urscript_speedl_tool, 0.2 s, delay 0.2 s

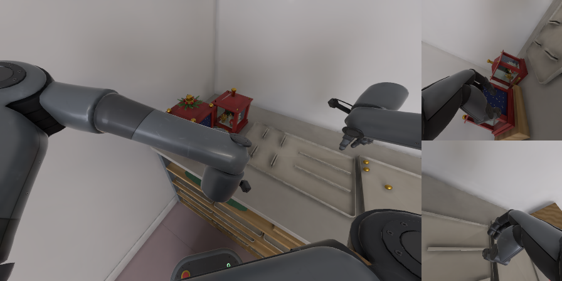R 498 380 343, 1 99 -10, 91 3 42, 32, tips 17 22 124, 26 71 125, 6 71 124, -13 40 67. L 10 371 335, -32 76 56, -34 46 -82, 17, tips 17 -23 124, 25 -69 125, 6 -44 75, -13 -40 67. Base. Camera 517, 0 72 69, 100 0 0

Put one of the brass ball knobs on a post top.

speedl(in_tool([-0.170, 0.139, 0.074, 0.06, -0.03, 0.57]), a=5) # right
rq_move(170) # right
set_thumb([0.000, 0.000, 0.000]) # right
set_index([0.000, 0.000, 0.000]) # right
set_middle([0.000, 0.000, 0.000]) # right
set_ring([0.000, 0.000, 0.000]) # right
speedl(in_tool([0.000, 0.000, 0.000, 0.00, 0.00, 0.00]), a=5) # left
rq_move(211) # left
set_thumb([0.000, 0.000, 0.000]) # left
set_index([0.000, 0.000, 0.000]) # left
set_middle([0.000, 0.000, 0.000]) # left
set_ring([0.000, 0.000, 0.000]) # left
set_base([0.000, 0.000, 0.00])
